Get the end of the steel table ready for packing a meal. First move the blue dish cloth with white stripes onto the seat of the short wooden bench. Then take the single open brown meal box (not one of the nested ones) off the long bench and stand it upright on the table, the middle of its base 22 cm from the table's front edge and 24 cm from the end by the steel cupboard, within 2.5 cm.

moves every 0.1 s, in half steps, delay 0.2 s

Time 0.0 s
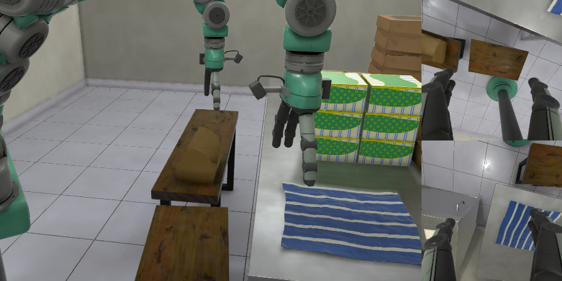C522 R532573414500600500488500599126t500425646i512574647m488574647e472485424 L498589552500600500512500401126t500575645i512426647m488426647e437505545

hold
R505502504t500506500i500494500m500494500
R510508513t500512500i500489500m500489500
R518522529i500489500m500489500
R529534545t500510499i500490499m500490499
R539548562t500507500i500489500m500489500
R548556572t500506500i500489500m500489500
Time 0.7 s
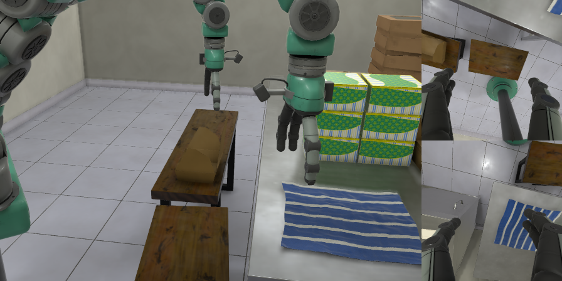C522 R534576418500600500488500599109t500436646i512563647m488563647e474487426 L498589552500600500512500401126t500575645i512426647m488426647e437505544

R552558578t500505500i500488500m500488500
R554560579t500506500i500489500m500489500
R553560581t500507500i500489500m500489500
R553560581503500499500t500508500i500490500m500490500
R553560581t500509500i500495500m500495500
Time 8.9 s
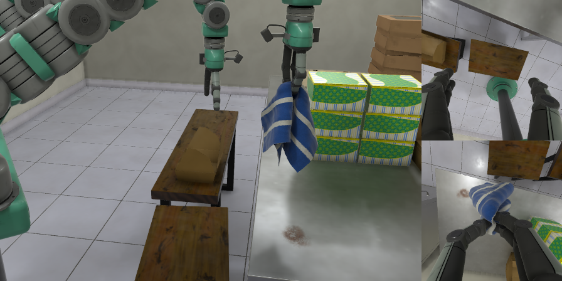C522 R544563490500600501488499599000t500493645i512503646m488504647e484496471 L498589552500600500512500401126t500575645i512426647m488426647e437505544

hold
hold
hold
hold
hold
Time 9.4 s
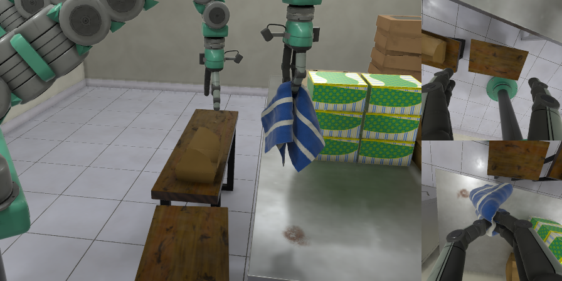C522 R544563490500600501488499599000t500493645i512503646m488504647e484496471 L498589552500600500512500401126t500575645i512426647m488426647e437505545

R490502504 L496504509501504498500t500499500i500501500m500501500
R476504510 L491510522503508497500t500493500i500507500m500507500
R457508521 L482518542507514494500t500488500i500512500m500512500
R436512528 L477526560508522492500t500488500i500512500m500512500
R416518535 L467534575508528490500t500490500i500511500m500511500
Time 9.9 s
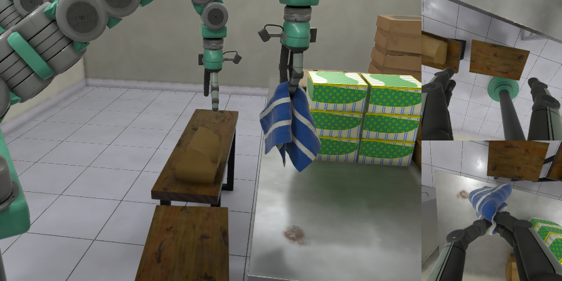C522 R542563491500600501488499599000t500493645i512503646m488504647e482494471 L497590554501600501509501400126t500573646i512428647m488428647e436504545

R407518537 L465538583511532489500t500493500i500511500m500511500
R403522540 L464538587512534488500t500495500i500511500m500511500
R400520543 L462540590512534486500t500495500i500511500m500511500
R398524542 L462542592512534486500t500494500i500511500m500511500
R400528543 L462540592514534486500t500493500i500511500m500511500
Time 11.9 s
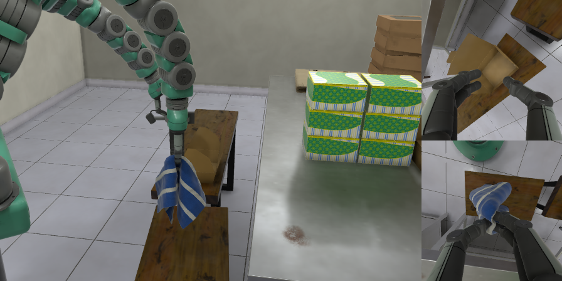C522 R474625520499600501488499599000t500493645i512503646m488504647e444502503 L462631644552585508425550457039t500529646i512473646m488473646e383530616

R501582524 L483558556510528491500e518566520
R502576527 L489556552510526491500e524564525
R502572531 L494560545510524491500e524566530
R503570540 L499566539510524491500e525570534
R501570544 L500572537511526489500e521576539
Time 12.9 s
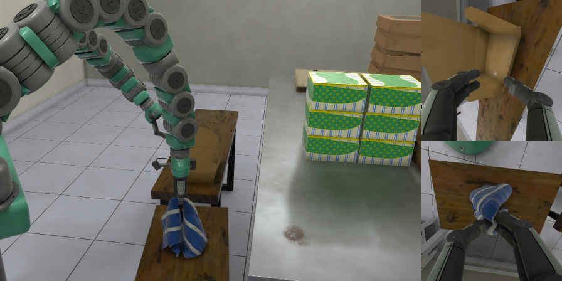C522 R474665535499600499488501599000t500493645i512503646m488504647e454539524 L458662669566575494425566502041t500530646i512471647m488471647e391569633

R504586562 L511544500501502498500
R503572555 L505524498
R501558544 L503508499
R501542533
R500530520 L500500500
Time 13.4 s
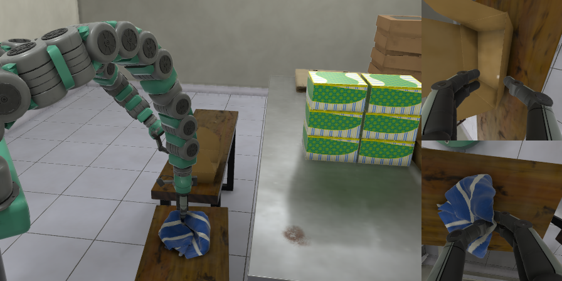C522 R475688552499600499488501599000t500493645i512503646m488504647e456562533 L461680670567573490427568510041t500530646i512471647m488471647e394586636

R503516514
R502508505
hold
hold
hold
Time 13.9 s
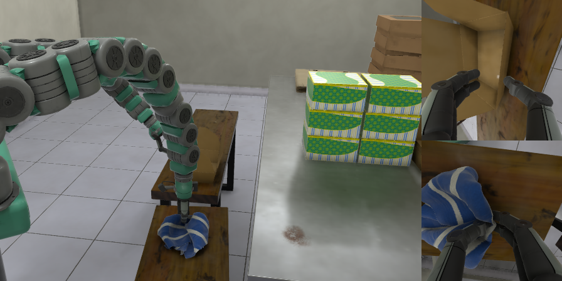C522 R475696558500600500488500599000t500493645i512503646m488504647e457570535 L461681670568573490428568510041t500530646i512471647m488471647e394586635

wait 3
Rt500526484i500480489m500479488 L503510499t500495500i500504500m500504500
Rt500510493i500496496m500495495 L506522500t500494500i500505500m500505500
Rt500484500i500520501m500520500 L511544500500502500500t500494500i500505500m500505500
Rt500473501i500533501m500532500 L515560500t500494500i500505500m500505500e511560505
Rt500467502i500534501m500533501 L517562496t500494500i500505500m500505500e508554512
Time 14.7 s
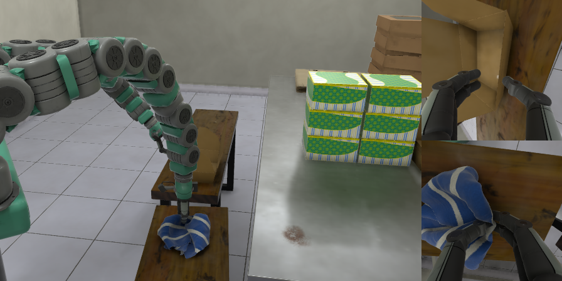C522 R475696558500600500488500599000t500492645i512503646m488504647e457570535 L462683670568573490428568510035t500526646i512474647m488474647e395588635

Rt500478501 L512556496t500494500i500505500m500505500e503544514
Ri500510499 L510542498t500494500i500505500m500505500e500532511
R500498500i500503500m500503500 L504526500t500494500i500505500m500505500e499522508
R499492502 L504512502t500494500i500505500m500505500e498508504
R499480502 L503504499t500494500i500505500m500505500
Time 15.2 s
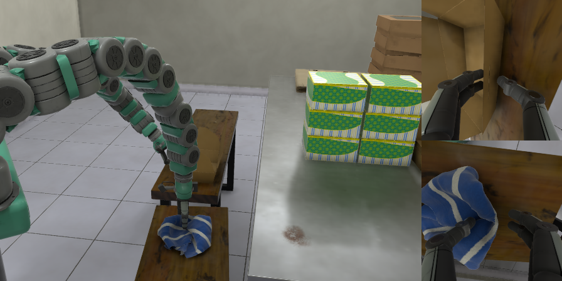C522 R475696558500600500488500599059t500461646i512538647m488537647e457570535 L465697669567573489428568511020t500518646i512481647m488481647e397601638

R500458500 Lt500494500i500505500m500505500
R502438501 L500498500t500494500i500505500m500505500
R502416501 Lt500495500i500505500m500505500
R500408500 Li500506500m500506500
R498412499 Lt500497499i500502499m500502499
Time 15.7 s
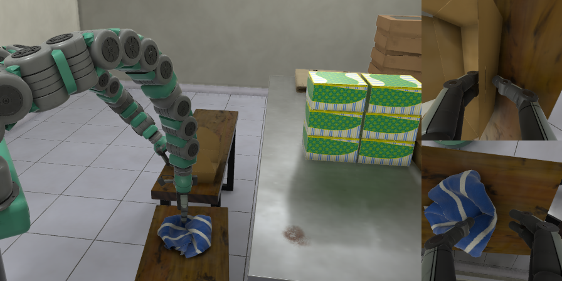C522 R475688558500600500488500599061t500460646i512538647m488538647e455563535 L466699669568573490428568511004t500509646i512488647m488488647e396603638

R502426501 Lt500494497i500504498m500504498
R500448500 Lt500491495i500506497m500506497
R500468500 Lt500490495i500507497m500507497
R500486500 Li500508497m500508497
hold
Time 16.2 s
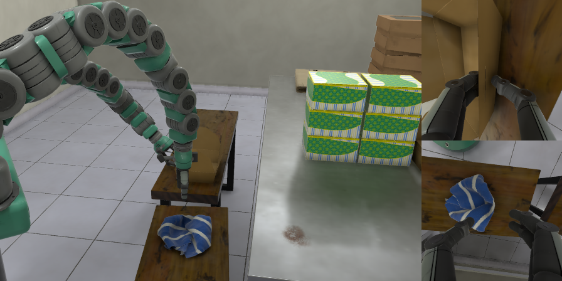C522 R475668558500600500488500599061t500460646i512538647m488538647e451545534 L466699669567573490428568511000t500507646i512489647m488489647e396603638

hold
L500492500
L500480500
L500462500
L500446496500502500500
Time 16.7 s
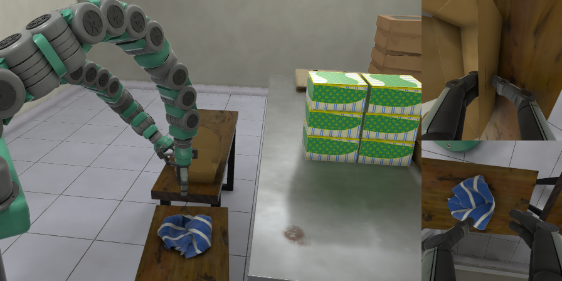C522 R475666558500600500488500599061t500460646i512538647m488538647e451544534 L466698669567573490428568511000t500506645i512490647m488490647e396602638

L501430481
L505420467
L505432452
L506446450
L504466458
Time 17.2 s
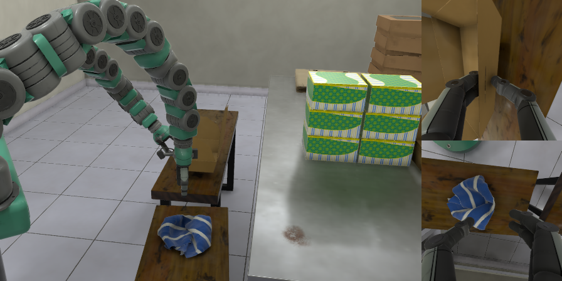C522 R475666558500600500488500599061t500460646i512538647m488538647e451544534 L466684666568573490428568511000t500506645i512490647m488490647e396585638

L502480475
L500492489
hold
hold
hold
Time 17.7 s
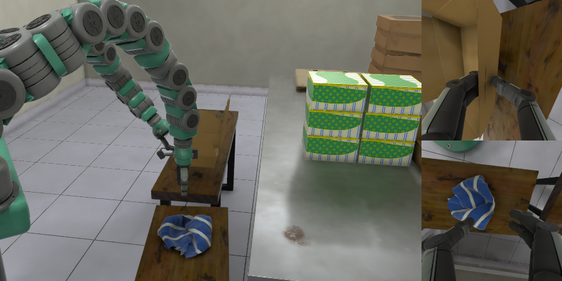C522 R475666558500600500488500599061t500460646i512538647m488538647e451544534 L467675657567573490428568511000t500507645i512490647m488490647e396573635

R501494492 L501494492
R505486478 L502486479499500502500
R508476456 L505472457500500504500
R511468433 L507462436502500505500
R516456414 L508454419501500507500
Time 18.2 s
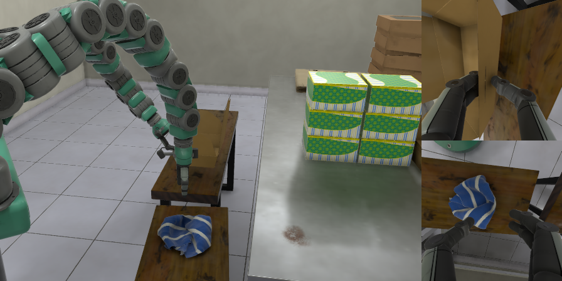C522 R476665556500600500488500599061t500460646i512538647m488538647e451542533 L467674655567573489427568511000t500507645i512490647m488490647e396571634

R519450406 L509446406501500509500
R519450397 L510442402502500512500
R521450398 L511440401502500512500
R520452394e513448427 L509442400500500511500
R521452396 L510444402500500511500
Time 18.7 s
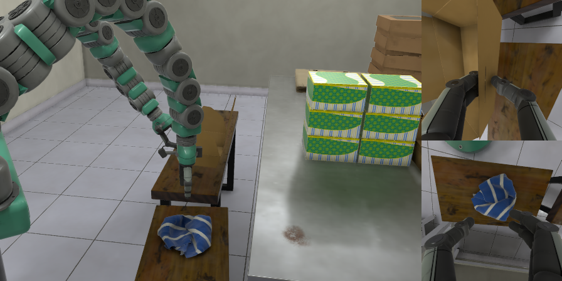C522 R480654535500600501488499599061t500460646i512538647m488538647e455528518 L469662634562578491423563512000t500507645i512490647m488490647e397553624

R520454394 L511442401500500511500
R520458394 L508444402501500509500
R523456393 L511440401500502506500
R521458392 L510444402500500504500
R521460392 L509444400
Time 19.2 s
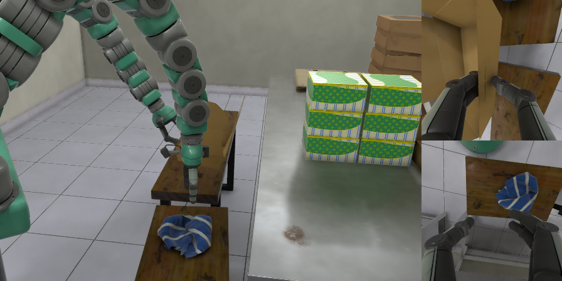C522 R485642508500600501488499599061t500460646i512538647m488538647e459515497 L471647608556583492418556512000t500507645i512490647m488490647e401534608

R523460393 L510444402499500502500
R524462391 L509442400
R522466390 L508444402
R520468389 L512444403
R519468391 L513442401
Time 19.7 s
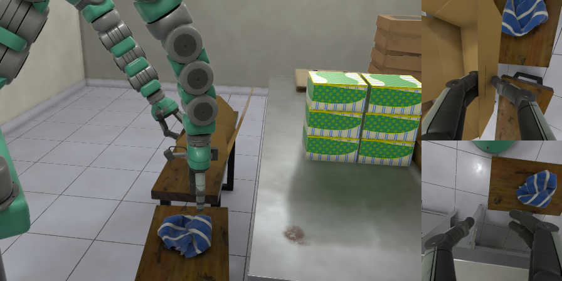C522 R490632480500600501488499599061t500460646i512538647m488538647e463505472 L473632582554584493417554512000t500506645i512490647m488490647e402520590

R519468391 L514448400
R522470390e501480420 L518450399
R522474390 L527450399
R522476390 L531454400500500500500
R522476390 L536460402500498500500e522470349
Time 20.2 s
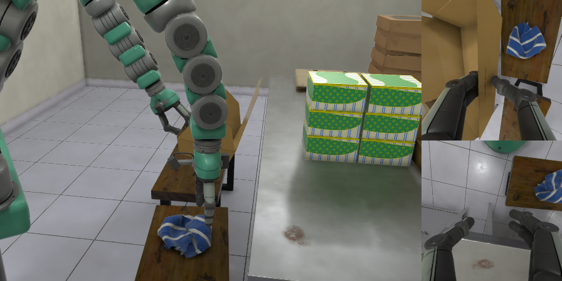C522 R495623452500600501488499599061t500460646i512538647m488538647e463499448 L477618557553584493417554512000t500506645i512490647m488490647e406506566

R521476392 L541462402e516484362
R519480402 L549466403e512496373
R516484416 L555468404499500497500e510508383
R509490441 L560474408498500495500e510520398
R507494462 L567480411497500492500
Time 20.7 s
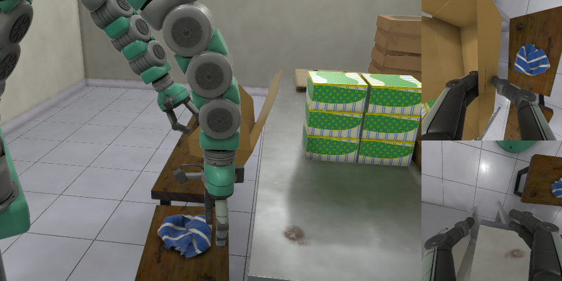C522 R500618426500600501488499599061t500460646i512538647m488538647e463496426 L485608534553585493416553512000t500506645i512490647m488490647e411499527

R505496483 L573484413498500490500
L578488417498500490500
L584490422496500490500
L590494425496500488500
L589502431496500488500
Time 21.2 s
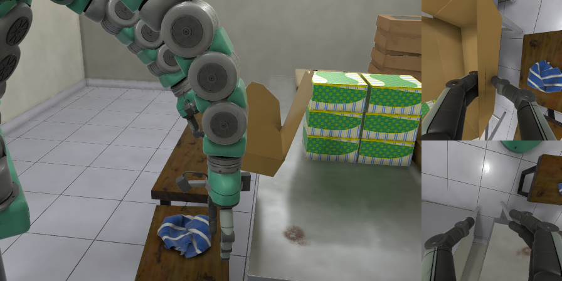C522 R502616414500600500488500599061t500460646i512538647m488538647e463496419 L503603508556582493418557512000t500506645i512490647m488490647e414508504

L590506435496500490500t500492497
L591506443496500490500
L591506447496500490500
L594508450496500490500e577544508
L595514455e579548498
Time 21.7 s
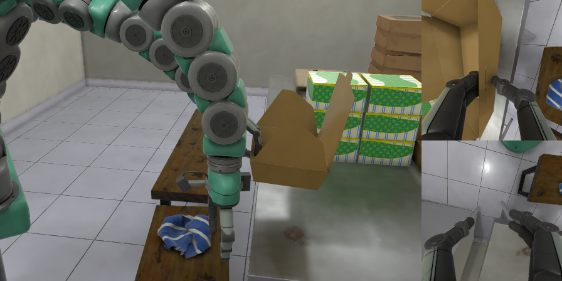C522 R502616414500600500488500599061t500460646i512538647m488538647e463496419 L522605491561579493422562511000t500507646i512490647m488490647e425522503

L592522460499500493500e576560490
L587532467499500493500e567572485
L580542470e559584477
R500500500 L567558480500498496500e550598480
L553570487e537604483
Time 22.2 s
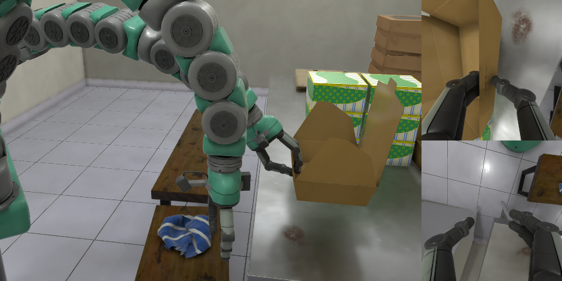C522 R502616415500600500488500599061t500460646i512538647m488538647e463496419 L547610475565575491425566510000t500507646i512490647m488490647e445537501

L536566496e524586488
L522558505
L511542509
L505532509
L502518505
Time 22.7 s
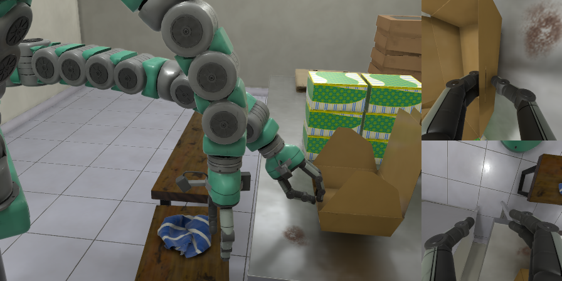C522 R502616415500600500488500599061t500460646i512538647m488538647e463496419 L558625470566575491426566510000t500507646i512490647m488490647e453560497

hold
hold
hold
hold
hold
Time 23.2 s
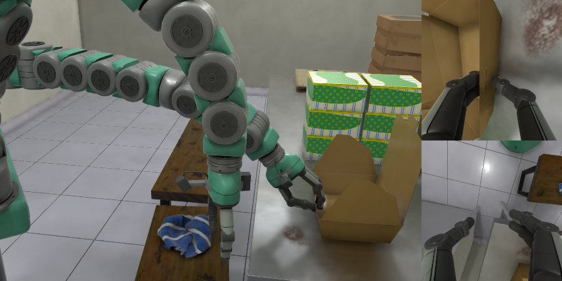C522 R502616415500600500488500599061t500460646i512538647m488538647e463496419 L558629471566574491426567509000t500507646i512490647m488490647e454563497

L500506500
L500512500
L500510500
hold
hold
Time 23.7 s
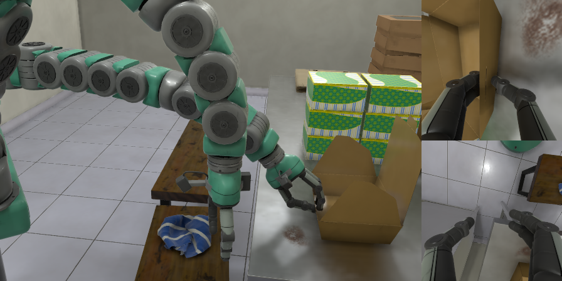C522 R502616415500600500488500599061t500460646i512538647m488538647e463496419 L558630471566574492426567509000t500507646i512490647m488490647e454564497

Lt500494497i500506497m500506497
L501502498t500498499i500502499m500502499
Lt500501500i500499500m500499500
Lt500501500i500499500
Lt500502500i500498500m500498500
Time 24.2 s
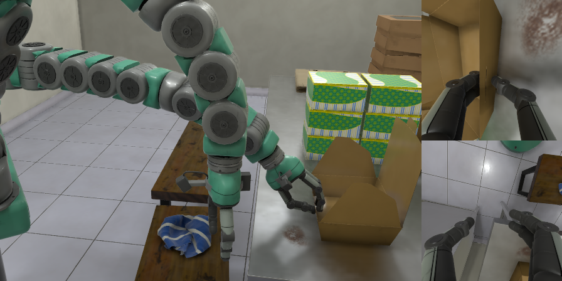C522 R502616415500600500488500599061t500460646i512538647m488538647e463496419 L558631471566574492426567509000t500507646i512490647m488490647e454564497

L498500499t500502500i500498500m500498500
Lt500508500i500494500m500494500
Lt500513500i500490500m500490500
Lt500516500i500485500m500485500
L500498500t500515500i500487500m500487500
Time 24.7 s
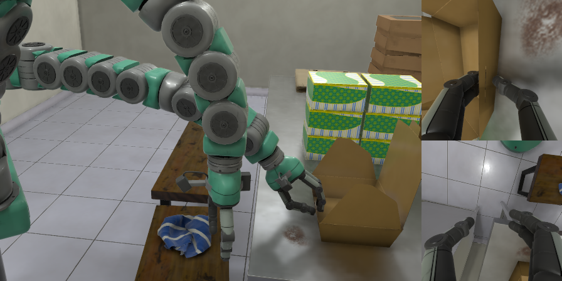C522 R502616415500600500488500599061t500460646i512538647m488538647e463496419 L558631471567574492426567509005t500510646i512487647m488487647e454564497

L500492500i500492500m500492500
L496482500t500507500
L490464502t500505499
L486444503t500501499
L480424502
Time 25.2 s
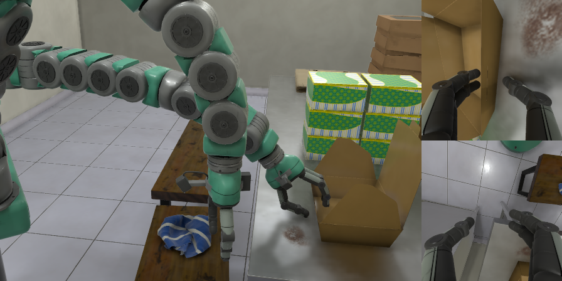C522 R502616415500600500488500599061t500460646i512538647m488538647e463496419 L558630471566574492426567509040t500529646i512472647m488472647e454562497

L468422504t500499500
L458414506
L447426508
L450434505
L458446502
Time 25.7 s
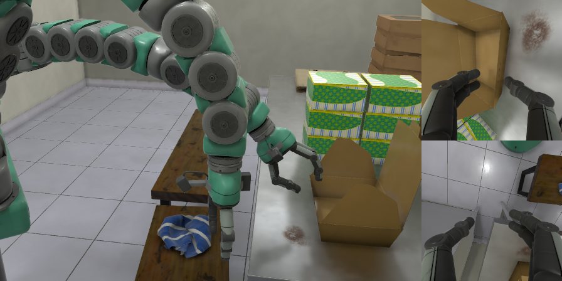C522 R502616415500600500488500599061t500460646i512538647m488538647e463496419 L552614471567574491427568509041t500530645i512472647m488472647e447540497

L469468502
L482478501
L490494502
hold
hold
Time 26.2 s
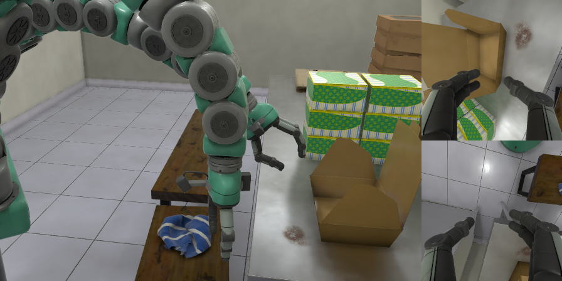C522 R502616415500600500488500599061t500460646i512538647m488538647e463496419 L542600473567574491427568509041t500530645i512472647m488472647e439524496

hold
hold
hold
hold
hold
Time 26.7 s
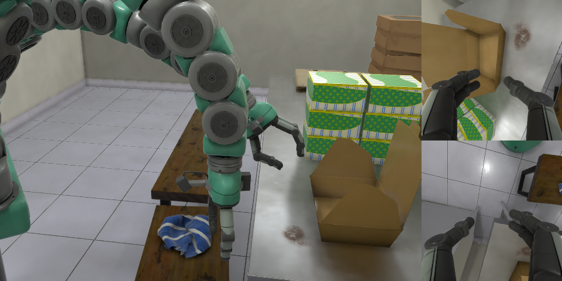C522 R502616415500600500488500599061t500460646i512538647m488538647e463496419 L541599473567574491426567509041t500530645i512472647m488472647e438524496

hold
hold
hold
hold
hold
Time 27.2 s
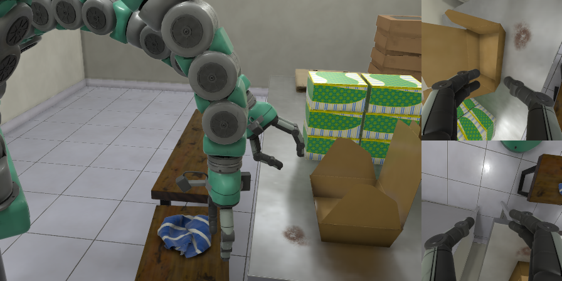C522 R502616415500600500488500599061t500460646i512538647m488538647e463496419 L541599473567574491426567509041t500530645i512472647m488472647e438524496

done
